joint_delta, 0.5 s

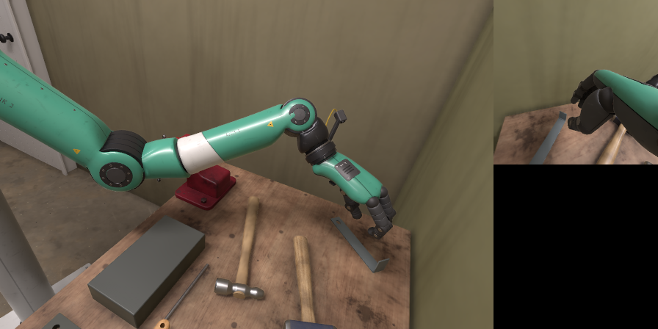R joints -47 40 72 -38 -75 76, 719 511 1043, 32 29 -90, 89 -42 18, 34, tips 21 31 153, 34 85 155, 9 85 154. Camera 761 -14 1454, -48 68 -55, 78 62 8

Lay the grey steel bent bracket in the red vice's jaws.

R544635183546609645501t500500500i500499500m500500500
